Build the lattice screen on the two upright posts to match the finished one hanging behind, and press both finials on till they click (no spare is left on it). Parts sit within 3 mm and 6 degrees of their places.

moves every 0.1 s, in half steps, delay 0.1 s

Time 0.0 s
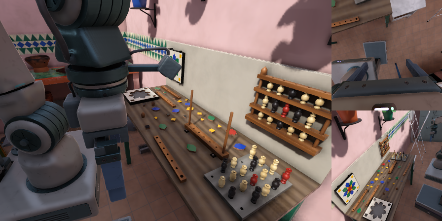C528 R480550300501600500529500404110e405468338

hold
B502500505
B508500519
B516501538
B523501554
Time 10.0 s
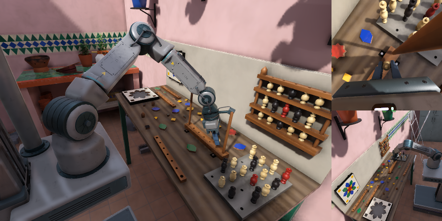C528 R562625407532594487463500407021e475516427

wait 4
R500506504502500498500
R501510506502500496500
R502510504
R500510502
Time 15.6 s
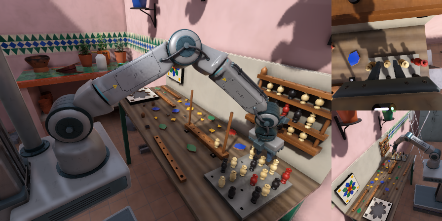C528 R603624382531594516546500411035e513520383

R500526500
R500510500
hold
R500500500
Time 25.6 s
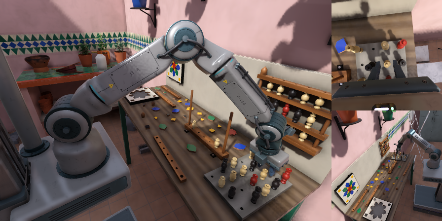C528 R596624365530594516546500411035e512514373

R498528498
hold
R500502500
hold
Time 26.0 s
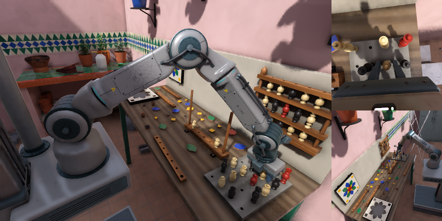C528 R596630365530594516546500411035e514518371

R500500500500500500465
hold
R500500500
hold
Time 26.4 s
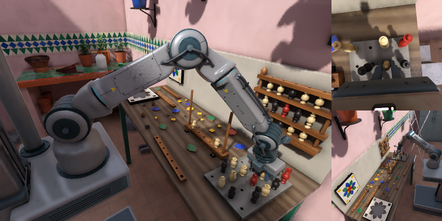C528 R596630365530594516546500411021e514518371

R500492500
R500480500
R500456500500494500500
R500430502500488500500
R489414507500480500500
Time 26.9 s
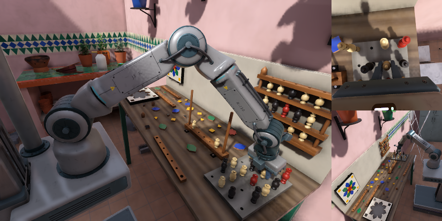C528 R596626365530594517547500412022e513515371

R472412519500472500500
R446436534500470500500
R420474550500472500500e455444509
R407504556500474500500e456454511
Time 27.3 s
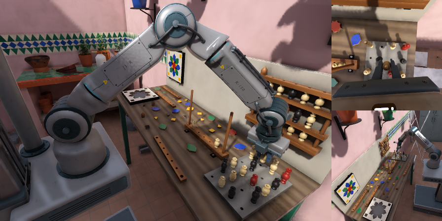C528 R590609369527594522563500422021e504503370

R405514558500476502500
R405514558500476502500
R408514564500474502500
R414516571500474502500
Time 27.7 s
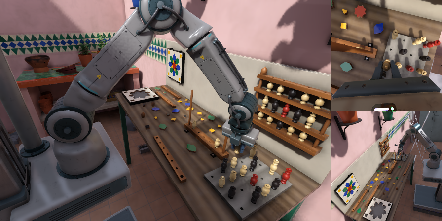C528 R570611381523594526576500435021e495493372

R421516578500474500500
R430514585500476500500
R442516592500476502500
R451518599500474502500e493506542
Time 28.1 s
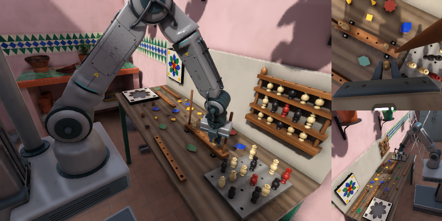C528 R553614398517594530587499451021e490489374

R459518602502474500500e497510548
R464516603502476500500e497514548
R470516603500476500500
R483518595500480500500
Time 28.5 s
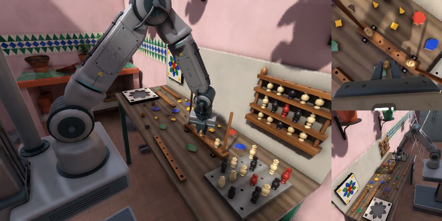C528 R543618420511594533595500468021e489491384

R506520577500486500500
R522520553500492500500
R527514531
R518510516
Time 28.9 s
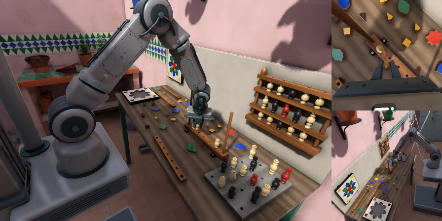C528 R543622437507594533598500479021e491498394

R509508505
R504508500
R500506500
hold
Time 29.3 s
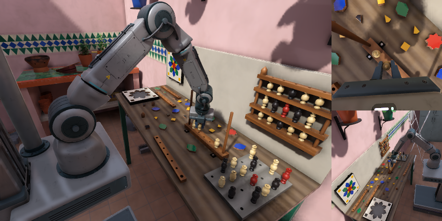C528 R546624439507594533598500479021e492501396

hold
hold
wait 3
R500508498502500500500
R500514498
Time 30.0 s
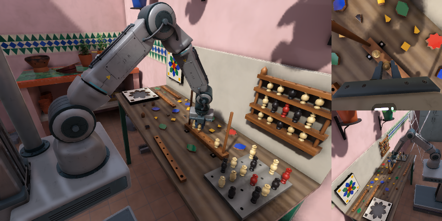C528 R546625439507594533598500479021e493501396

R500516498
R500514500500500498500
R500512500
R500512500
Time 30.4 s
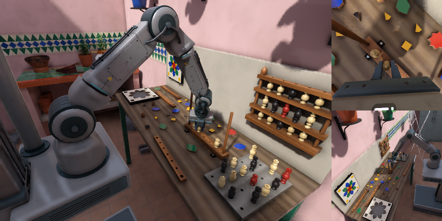C528 R546628439508594534598500479021e495502395

hold
hold
hold
R500502498500500500510
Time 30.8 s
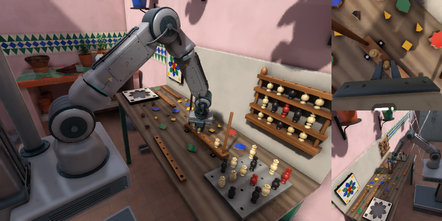C528 R546629439508594534598500479021e496503395

R500502498500500500508
R500500500
hold
R499496494
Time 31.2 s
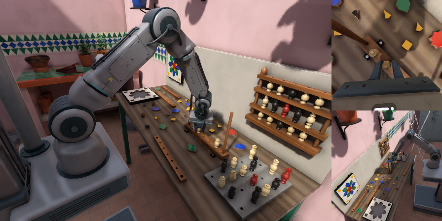C528 R546629439508594534598500479029e496503395

R496492481
R494484461
R491476439
R497472415500506500500e491466451
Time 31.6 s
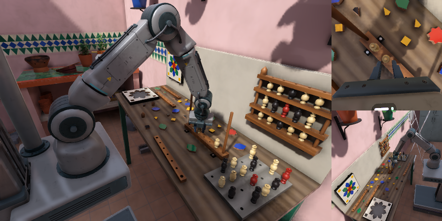C528 R545627433508594534598499479029e496501391

R509474400500518502500
R521478398500526502500
R530482397500530500500
R537482397500532500503
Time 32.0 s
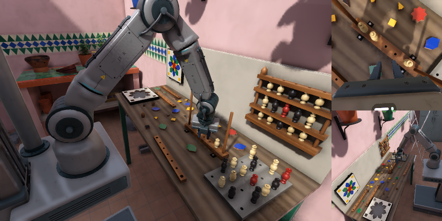C528 R548622412512594533594500465029e494494380

R545482400500532500500
R555482405498530500500
R564482412498530502500e509506491
R575482422500532502500e516514500
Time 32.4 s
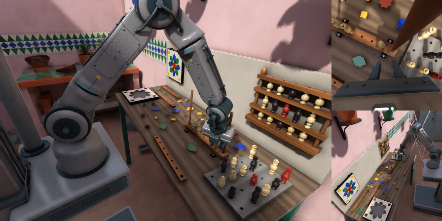C528 R558618390519594529583500445032e494492371

R582484429500532500500e522522500
R588484431500530498503e526526501
R588484433498530500500e530532501
R590484435498530500500e534536502
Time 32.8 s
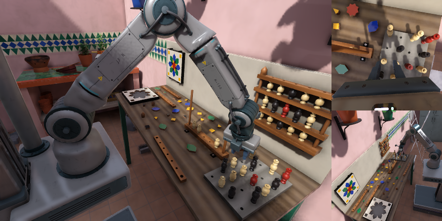C528 R576614374525594524568500427035e499497371

R590484435500530500500e536540500
R585490437500528498500
R577498440498524498500
R558504450500516500500
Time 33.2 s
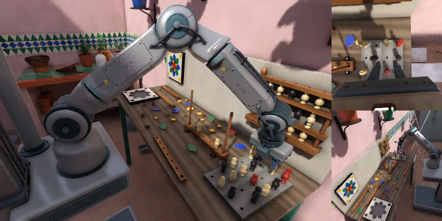C528 R595611361529594518551500414035e507505370

R536508466
R518508482500502498500
hold
R500500500
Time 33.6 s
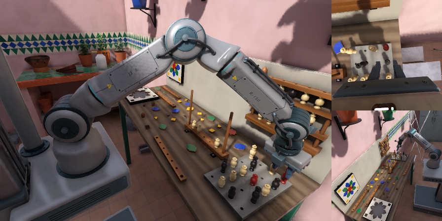C528 R602613354530594516546500411035e512512367

R500500500
hold
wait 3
R500508500
R500520500
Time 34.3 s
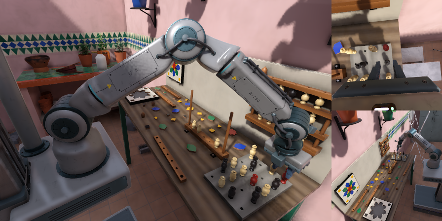C528 R602613354531594516546500411035e512512367

R500540500
R500554500
R500560498
R500558500
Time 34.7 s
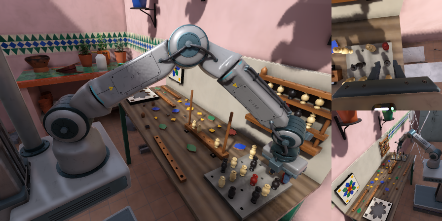C528 R602621354530594516546500411035e515516366

R498544500
R498526500
R498512500
hold
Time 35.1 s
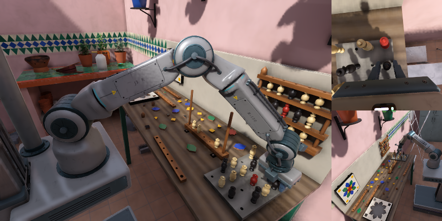C528 R602630354530594516546500411035e517521365

hold
R500498500500500500465
hold
hold
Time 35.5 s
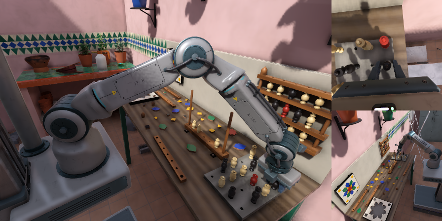C528 R602631354530594516546500411027e518522365

hold
R500498500
R502486500
R502470500e491486511
R500444500e482472514
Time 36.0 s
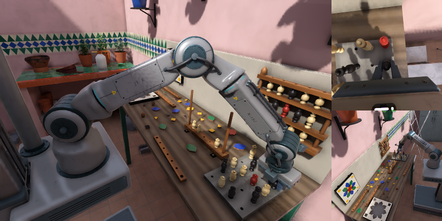C528 R602630354530594516546500411021e517521365

R496422502
R482412514
R465420528
R444454550
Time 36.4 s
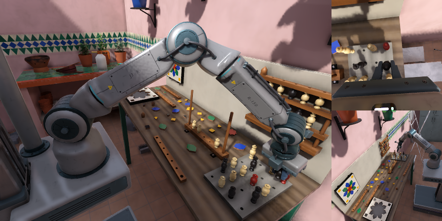C528 R600615355531594516546500411021e512512368

R427490564
R418510571
R416514569e456460533
R416516569e458466534
